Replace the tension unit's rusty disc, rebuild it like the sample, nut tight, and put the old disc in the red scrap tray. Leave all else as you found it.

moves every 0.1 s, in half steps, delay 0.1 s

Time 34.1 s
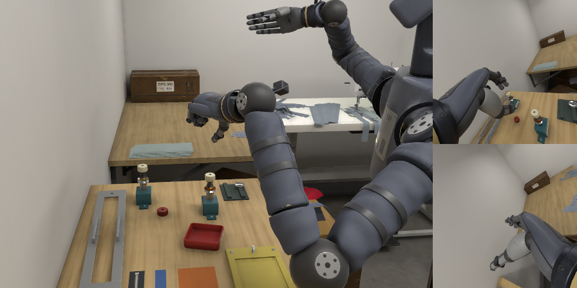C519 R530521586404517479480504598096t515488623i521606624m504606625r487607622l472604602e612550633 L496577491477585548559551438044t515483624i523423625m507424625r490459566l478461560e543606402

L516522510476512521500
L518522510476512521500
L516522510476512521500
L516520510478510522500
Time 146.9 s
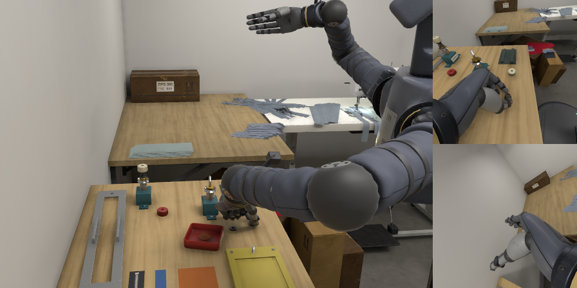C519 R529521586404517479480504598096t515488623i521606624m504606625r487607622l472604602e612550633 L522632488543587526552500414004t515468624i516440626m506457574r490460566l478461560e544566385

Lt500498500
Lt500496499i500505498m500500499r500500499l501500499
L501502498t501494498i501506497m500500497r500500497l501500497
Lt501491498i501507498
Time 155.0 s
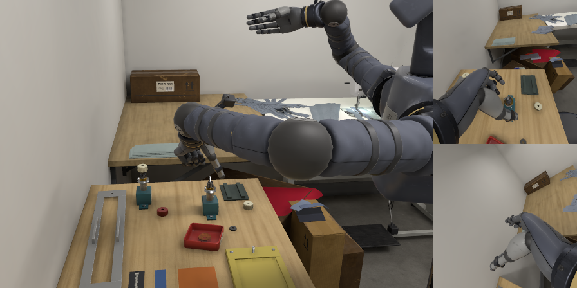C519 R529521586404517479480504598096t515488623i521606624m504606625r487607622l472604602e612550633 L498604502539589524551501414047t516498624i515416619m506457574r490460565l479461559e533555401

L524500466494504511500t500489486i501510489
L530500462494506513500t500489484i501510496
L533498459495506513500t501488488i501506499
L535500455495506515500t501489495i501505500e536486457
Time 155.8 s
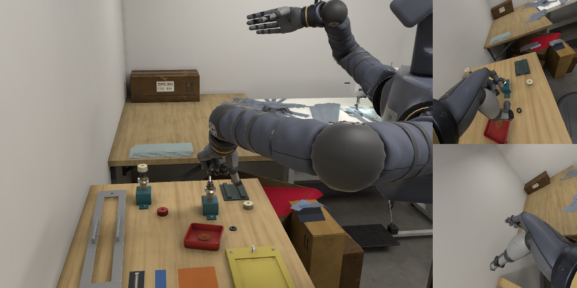C519 R530521586404517479480504598096t515488623i521606624m504606625r487607622l472604602e612550633 L510607484519597513542504409019t516479607i518432607m506457573r490460565l478461559e545552385

L510546489494508517500t501500499i499500500l501500500
L506554496494508517500t500498499i500503499m500500498r500499498l501500498
L504558499492506516500t500499500i500501500m499500500r500499500l500500499e494504504
L504556501492506516500t500497500i500502499m500500498r500500499l500500499e490502509
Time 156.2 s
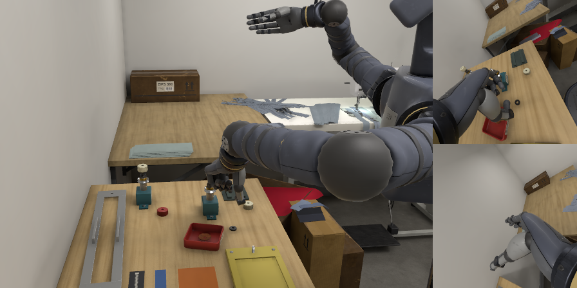C519 R530521586404517479480504598096t515488623i521606624m504606625r487607622l472604602e612550633 L511619483507599507537504407016t517476606i517434607m506457573r490459565l479461559e545554385

L501552503495506515500i500498501m500500501r500500501l500500501e491506508
L501548503497504509500
L502544501498502506500r500500501
L501536498
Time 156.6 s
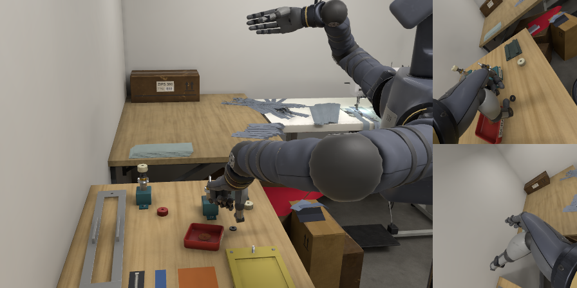C519 R530521586404517479480504598096t515488623i521606624m504606625r487607622l472604602e612551633 L511630483499600504533504406015t517474606i517432608m506457574r490460566l479461560e543556386

L501528498
L500520500
L500514500
L500508500
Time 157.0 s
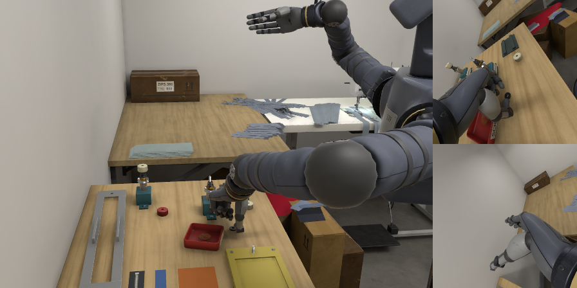C519 R530521586404517479480504598096t515488623i521606624m504606625r487607622l472604602e612551633 L511634483499600504533504406015t517474606i517432608m506457574r490460566l479461560e542559387

hold
hold
L500508500t501497501i500504500
L500514500t501496501i500505500
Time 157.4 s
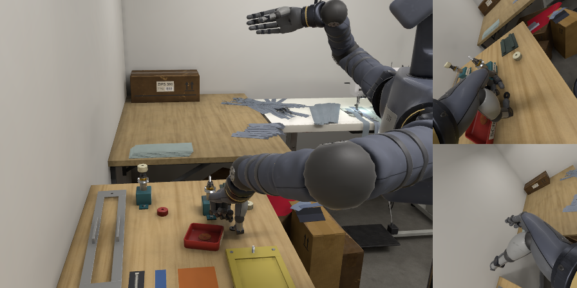C519 R530521586404517479480504598096t515488623i521606624m504606625r487607622l472604602e612551633 L511636483499600504533505406014t517474606i517433608m506457574r490460566l479461560e542559387

L500512500i501505500
Lt500497500i501505500
Li501505500
Lt500498500i500505500
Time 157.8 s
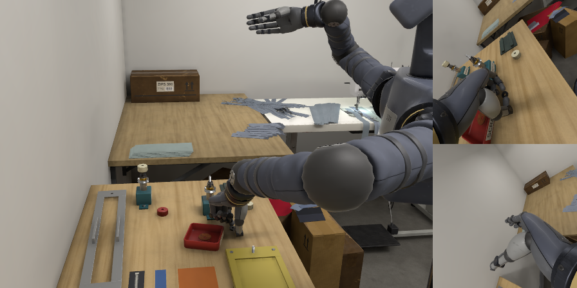C519 R530521586404517479480504598096t515488623i521606624m504606625r487607622l472604602e612551633 L511637483499600504533505406007t517469607i518439608m506457574r490460566l479461560e542560387

Lt500497500i500505500
Lt500501499i500501499
Lt500498498i500503498m500500498r500500499l500500499
Lm500500497r500500497l501500497
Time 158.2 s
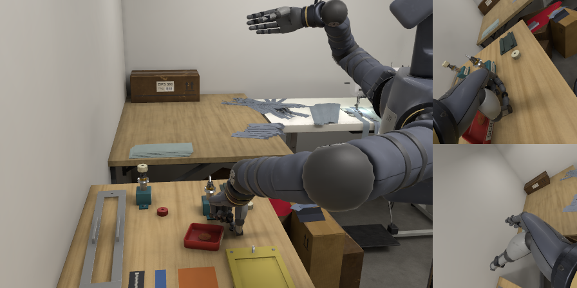C519 R530521586404517479480504598096t515488623i521606624m504606625r487607622l472604602e612551633 L511637483499600504533504406006t517470606i518442608m506457574r490460566l479461559e542560387

Lt501497499m500500497
Li501503499m500500497r500500497l501500497
Lt500498499m500500497r500500497l500500498
Li501504498m500500497l500500498
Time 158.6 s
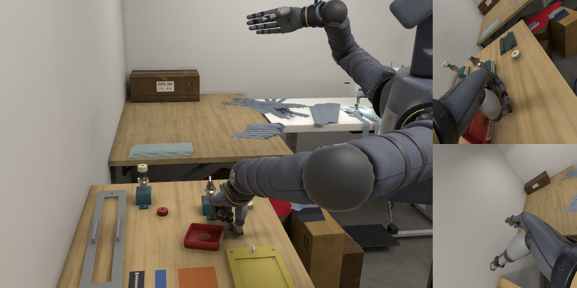C519 R530521586404517479480504598096t515488623i521606624m504606625r487607622l472604602e612551633 L511637483499600504533505406005t518468606i519441608m506457569r490460562l479461556e542560387

hold
L500500500m500499498r500499498l500499499
hold
L498498499
hold
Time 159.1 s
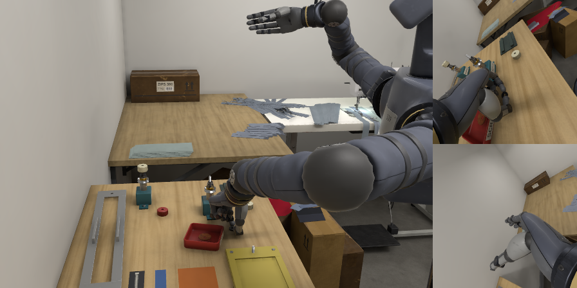C519 R530521586404517479480504598096t515488623i521606624m504606625r487607622l472604602e612551633 L511637483499600504533504406005t518468607i519441608m506456567r490459559l478460554e542560387

L500494500
L500484500
L500474500
L502460501500498500500
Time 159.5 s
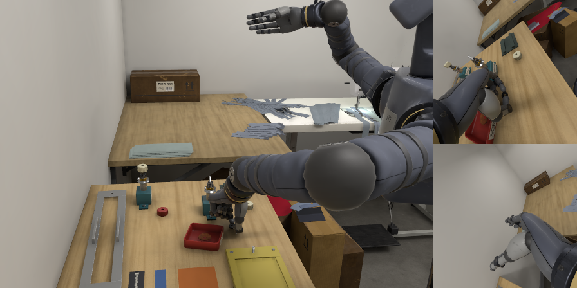C519 R530521586404517479480504598096t515488623i521606624m504606625r487607622l472604602e612551633 L511634483499600504533505406005t518468607i519441608m506456567r490459559l478460554e543559387

L500444500500494500500e511472493
L500424500500492500500e513464494
L499410502500490500500e515464494
L490410518500488500500e503458510
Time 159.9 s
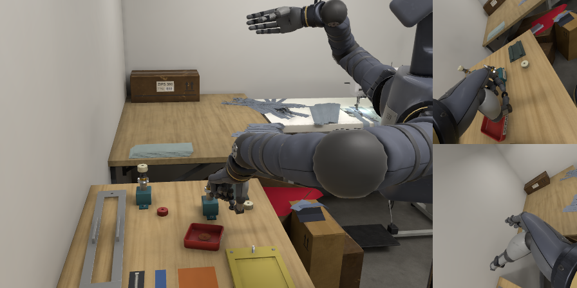C519 R530521586404517479480504598096t515488623i521606624m504606625r487607622l472604602e612550633 L511618483498600504539505408005t518468607i519441608m506456567r490459559l478460554e546552385

L478422535500488500500
L460452560500488500500
L451484576498488499500
L451500576500490500500
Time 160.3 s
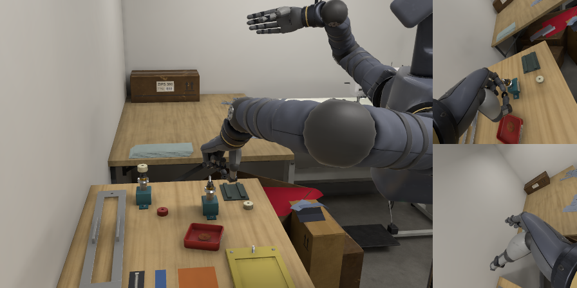C519 R530520586404517480480504598096t515488623i521606624m504606625r487607622l472604602e612550633 L503606495498600504547504412005t518468607i519441608m506456567r490459559l478460554e539544396

L456508565500492500500
L474516540502494501500e476496547
L488522515501496503500
L497516503
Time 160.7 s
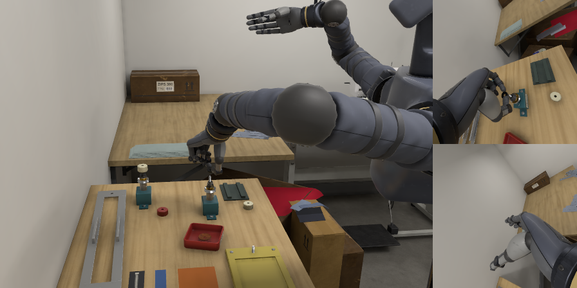C519 R529521586404517479480504598096t515488623i521606624m504606625r487607622l472604602e612550633 L497609505498600504551504414005t518468607i519441608m506456567r490459559l478460554e533543407

hold
hold
hold
L502502501
L502504501
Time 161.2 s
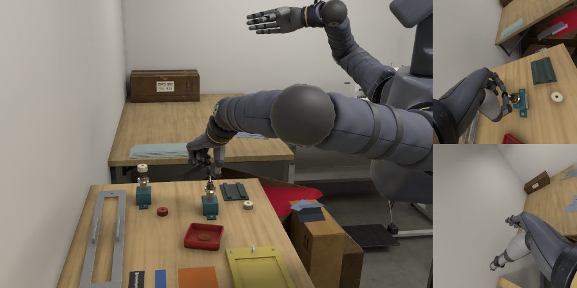C519 R530521586404517479480504598096t515488623i521606624m504606625r487607622l472604602e612550633 L497610505497600504551505414005t518468607i519441608m506456567r490459559l478460554e532544407

L502506501
L502508501
L500510500
L500512500
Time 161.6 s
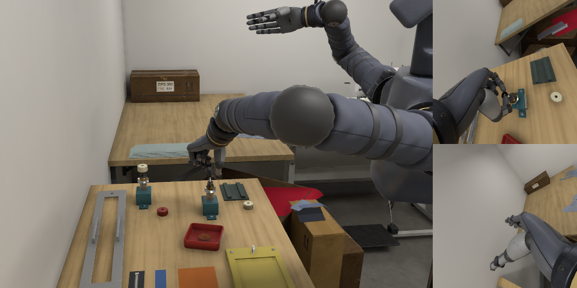C519 R530521586404517479480504598096t515488623i521606624m504606625r487607622l472604602e612550633 L497612505497600504551505414005t518468607i519441608m506456567r490459559l478460554e532545407

L500516500
L500516500
L500510500
hold
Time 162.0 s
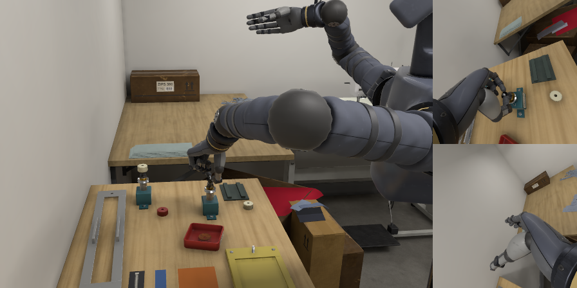C519 R530521586404517479480504598096t515488623i521606624m504606625r487607622l472604602e612550633 L497615505497600504551505414005t518468607i519441608m506456567r490459559l478460554e531546408

hold
hold
Lt500499499i500502499
Lt499500500i500501500
Lt500502500i500498500
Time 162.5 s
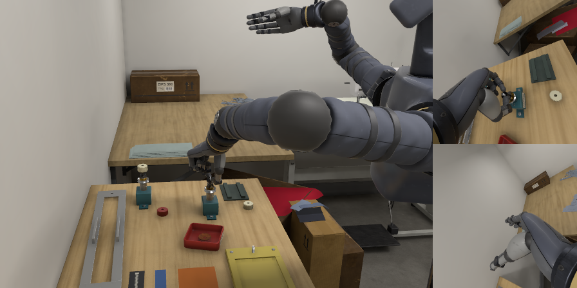C519 R530521586404517479480504598096t515488623i521606624m504606625r487607622l472604602e612550633 L497615505497600504551505414005t518468607i518441608m506456567r490459559l478460554e531546408

Lt500503500i500497500
Lt500506501i499493500m500500501r500500501l500500501
Lt500503500m500501504r500501503l500500502
Lm500501505r500502503l500500503
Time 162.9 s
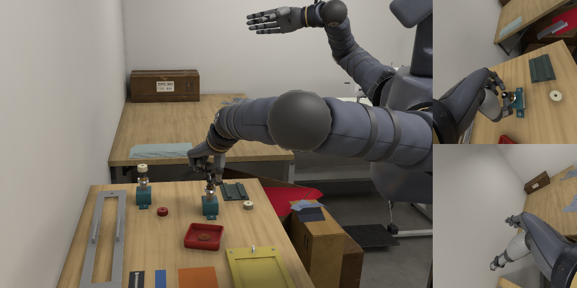C519 R530521586404517479480504598096t515488623i521606624m504606625r487607622l472604602e612550633 L497615505497600504551505414013t517473607i518435608m506456568r490459561l478460555e531546408

Lm500500505r500501503
L501494498m500500504r500500502l500500502
L501486498r500500502
L500474500r500500502l500500501
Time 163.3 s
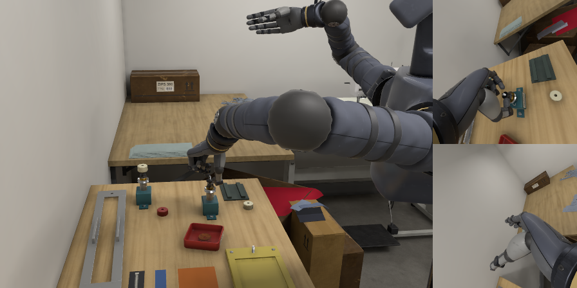C519 R529521586404517479480504598096t515488623i521606624m504606625r487607622l472604602e612550633 L497614505497600504551505414013t517473607i517434608m506457574r490460564l478460558e532546407

L502462501
L500460500r500499501l501501502
L500468500
L500480500
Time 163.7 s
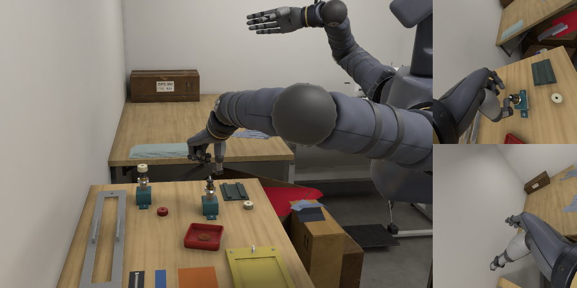C519 R530521586404517479480504598096t515488623i521606624m504606625r487607622l472604602e612550633 L497606505497600504551505414013t517473607i517434608m506457574r490460566l479461560e533543406

hold
L500498500
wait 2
Lt500500501i500499502m500500501
Lt500506509i499491511m499499512
Lt501520517i501476517m498486535
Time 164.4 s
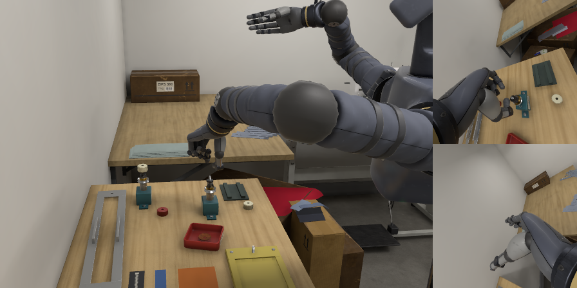C519 R530521586404517479480504598096t515488623i521606624m504606625r487607622l472604602e612550633 L497605505497600504551505414014t518473608i517432610m506457575r490460566l479461560e533543406

Lt501530515i503467512m499463546
Lt498531507i506473504m501443536
Lt498519500i506487499m502458516
Lt497509498i504495499m501473501
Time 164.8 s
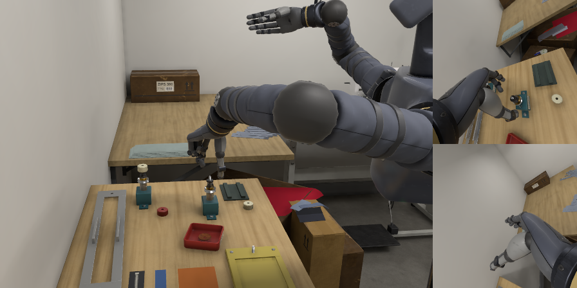C519 R530521586404517479480504598096t515488623i521606624m504606625r487607622l472604602e612550633 L497605505497600504551505414089t517507624i521396625m505411626r490460566l479461560e533543406

Lm500489499
Lm500493499
hold
hold
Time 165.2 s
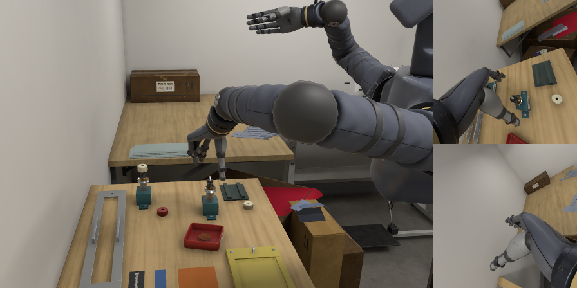C519 R530521586404517479480504598096t515488623i521606624m504606625r487607622l472604602e612550633 L497605505497600504551505414096t515512623i524394624m506394625r490460566l479461560e533543406

hold
L502494501500496500500t500492501i500506501m500504500e503486503
L504488501500494500500t500484501i500515501m500512500
L516486503500494500500t500485501i500515501m500512500
L528490505499492497500t500487500i500512500m500512500
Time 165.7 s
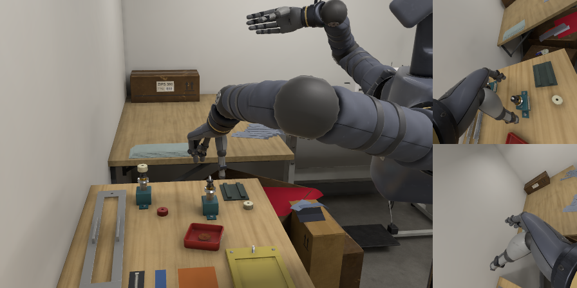C519 R530521586404517479480504598096t515488623i521606624m504606625r487607622l472604602e612550633 L498603505497600504554505416082t515500624i524405625m506402625r490460566l479461560e534540407

L538494507499488497500t500487500i500512500m500512500
L547500510500486500500t500486500i500512500m500512500
L556500511498484499500t500494500i500511500m500512500
L561500513499484497500t500497500i500505500m500511500
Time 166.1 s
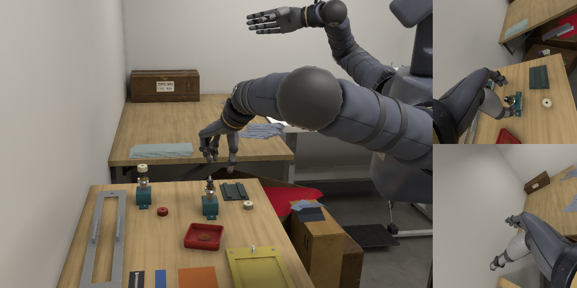C519 R529521586404517479480504598096t515488623i521606624m504606625r487607622l472604602e612550633 L507603507498600503562504421051t515485624i524421625m506417625r490460566l479461560e535536409

L561506513499482497500t500498500i500504500m500505500e498480525
L557516511498480499500t500497500i500502500m500503500e493482532
L544534509498480499500t501500500e486498535
L527550507499480497500t500496499i500503499m500504499r500500498l500500498e481512538
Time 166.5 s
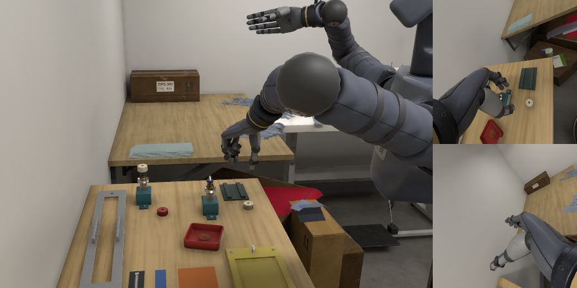C519 R530520586404517479480504598096t515488623i521606624m504606625r487607622l472604602e612550633 L520605509498600501572502431042t515482624i524426625m506425625r490460566l479461560e533533415

L514560503499480497500t500498500i500501500m500501500r499500500l500500499
L504562501499482497500t500494500i500502500m500502500r500500499l500500498
L500558500499486497500t500501500i500498500m500499500r500500501l500500501
L500554500500490500500m500499500r500500501
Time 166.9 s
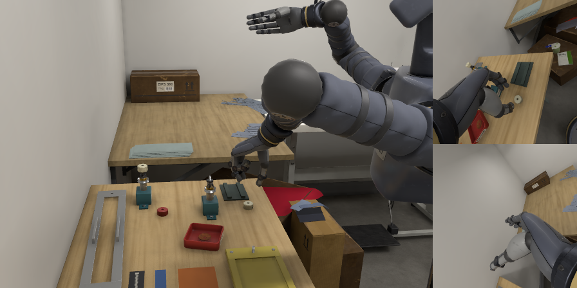C519 R529521586404517479480504598096t515488623i521606624m504606625r487607622l472604602e612550633 L523618510500600500581500442036t515478624i524428625m506427625r490460565l479461558e528540422

L500544500
L500534500
L501524498e496512507
L501518498
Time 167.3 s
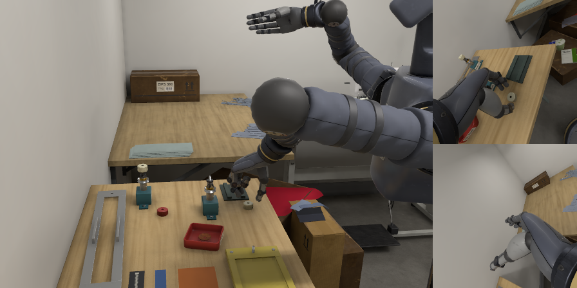C519 R530521586404517479480504598096t515488623i521606624m504606625r487607622l472604602e612550633 L523627510500600500583500445040t515481624i524425625m506426625r490460566l479461560e526546424

hold
L500502500
hold
hold
L498508499t500495500i500504500m500504500
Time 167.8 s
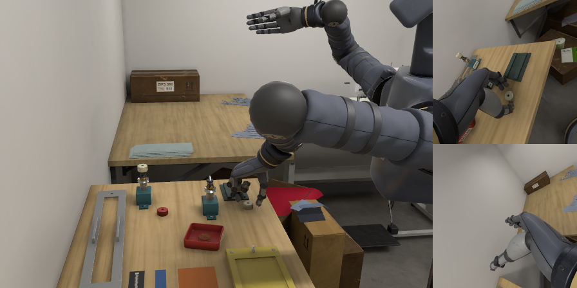C519 R530521586404517479480504598096t515488623i521606624m504606625r487607622l472604602e612550633 L523629510500600501583500444041t515481624i524425625m506426625r490460566l479461560e526546424

L498516499
L500516500i500504500m500504500
L500512500t500497500i500504500m500504500
Lt500497500i500504500m500504500
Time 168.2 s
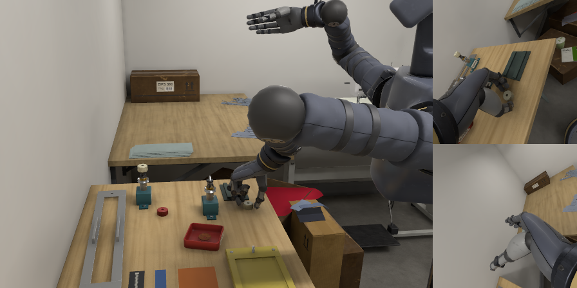C519 R529521586404517479480504598096t515488623i521606624m504606625r487607622l472604602e612550633 L522632510500600500583500444031t515476624i524430625m506430625r490460566l479461560e525549424

Li500504500m500504500
Lt500497500i500504500m500504500
Lt500497500i500504500m500504500
Lt500497500i500504500m500504500
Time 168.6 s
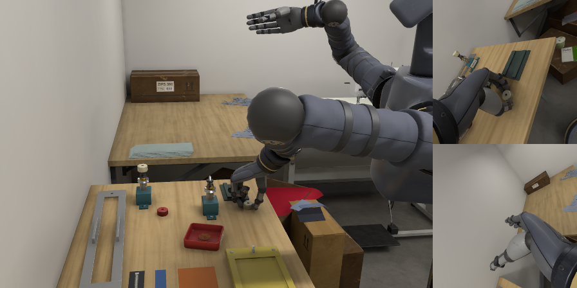C519 R530521586404517479480504598096t515488623i521606624m504606625r487607622l472604602e612550633 L522632510500600501583500444023t515473624i524435625m506435625r490460566l479461560e525549424

Lt500499500i500504500m500505500
Lt500501500i500502500m500499500
Lt500492498i499502499m500502498r500500499l500500499
L501490498t501483495i499505498m500506497r500500497l501500497
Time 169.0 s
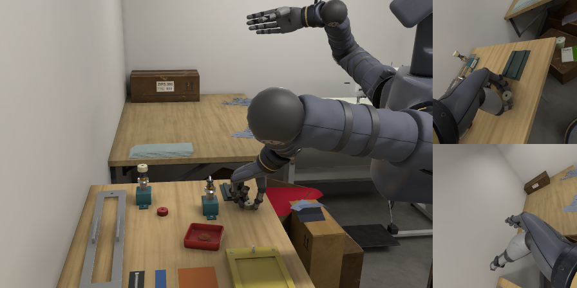C519 R530521586404517479480504598096t515488623i521606624m504606625r487607622l472604602e612550633 L522632510500600501583500444021t515473624i524438625m506437625r490460566l478461559e525549424

L501478498t502481495i499507498m500508497
L500468500500492500500r500500497l501499497
L500462500498484499500i498509497m500509496r500500497l501500498e505470510
L501452503498478499500t501484495l500500498e507462515
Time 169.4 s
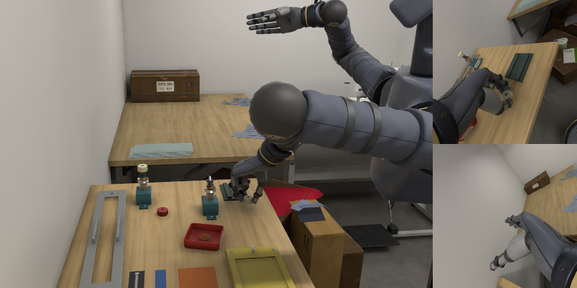C519 R530520586404517479480504598096t515488623i521606624m504606625r487607622l472604602e612550633 L522626509500600500586500450018t516470624i524437625m506437625r490460562l479460556e526545425

L501442503500472500500m499510496r500500497l500500498e509458516
L500436500500468500500e511456517
L498432499500466500500t501482494r500499497l500499498e513456517
L496436499500466500500i499510497l500499498e515460518
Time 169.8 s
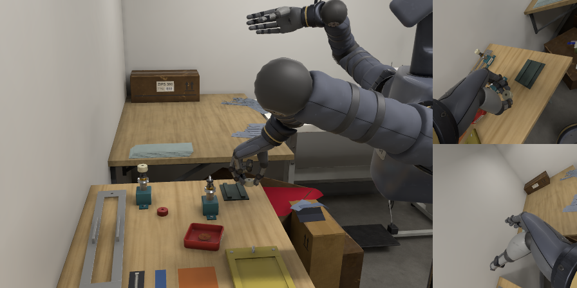C519 R530521586404517479480504598096t515488623i521606624m504606625r487607622l472604602e612550633 L522612510500600500596500471017t516470624i523438625m505438625r490460559l479460553e529535428

L490442499500468500500t501481494l500499498e514464515
L474458495498468499500r500499499
L459476490498466499500
L445490487500466500500
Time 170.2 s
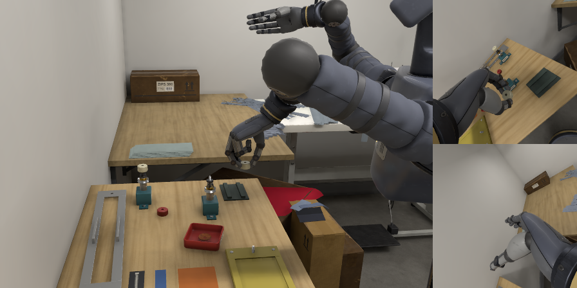C519 R530520586404517479480504598096t515488623i521606624m504606625r487607622l472604602e612550633 L517602508500600500600500497017t516470624i524438625m505438625r490459557l478459552e531530431

L435498486500468500500r499499499l500499499
L433500485500468500500
L437502487500468500500e497504514
L449508489499470502500
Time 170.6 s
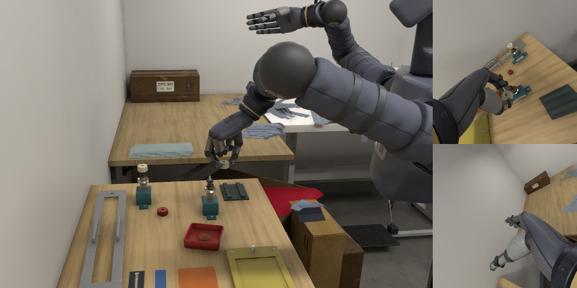C519 R529521586404517479480504598096t515488623i521606624m504606625r487607622l472604602e612550633 L503602506501600500598499522017t516470624i524438625m505438625r490458556l478458551e530532433

L462512493499476502500
L480516495500482500500
L494518498500482500500
L500512500499452502500
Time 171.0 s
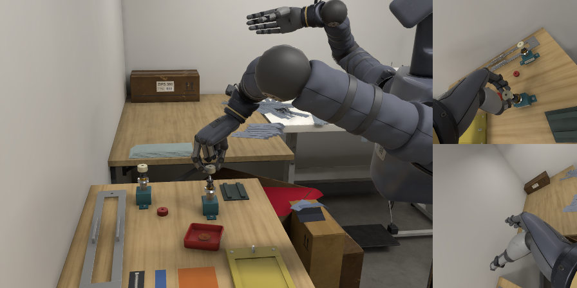C519 R529521586404517479480504598096t515488623i521606624m504606625r487607622l472604602e612550633 L497605505500600500593500538017t516470624i524438625m505438625r490458556l478458551e528534437

L500504500499418502500e495508570
L499500502500404500500
L499498502500402500500
L501500498500402500500e504510567
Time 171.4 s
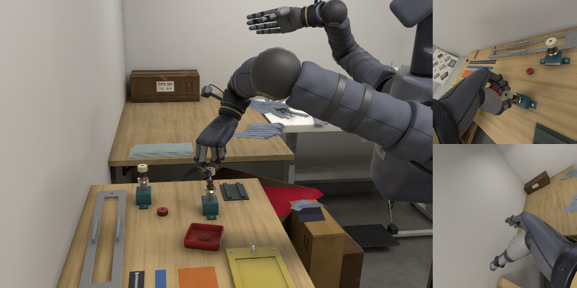C519 R530521586404517480480505598096t515488623i521606624m504606625r487607622l472604602e612550633 L497606505500600500548500588017t516470624i524438625m505438625r490458556l478458551e527538452

L501500498500408500500e512496563
L502498501500444500500
L502498501500482500500
L500500500500498500500
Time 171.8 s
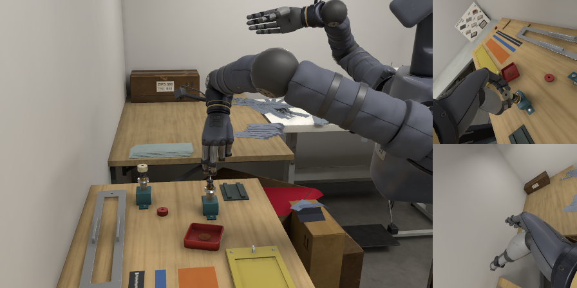C519 R530521586404517479480504598096t515488623i521606624m504606625r487607622l472604602e612550633 L497606505500600500505500600017t516470624i524438625m505438625r490458556l478458551e529538460

hold
hold
L501502498
L501504498
L499508497
